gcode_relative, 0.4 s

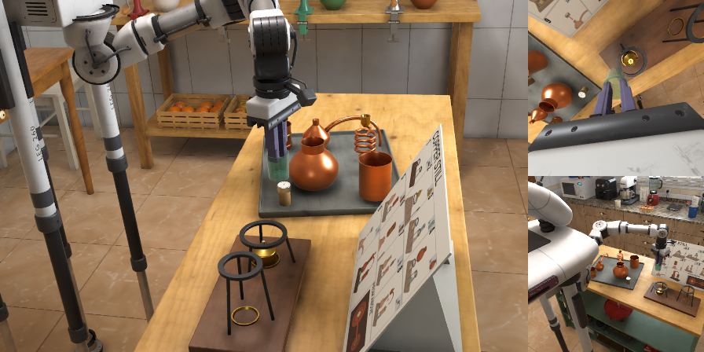R 737 -190 1061, 0 1 -100, -24 -97 -1, 15. Base. Camera 1115 -1192 1592, -33 81 -48, 94 34 -6

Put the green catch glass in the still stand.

G91 G1 X0.7 Y-96.7 Z-9.4 A0.1 B-0.2 C8.2 S19.0
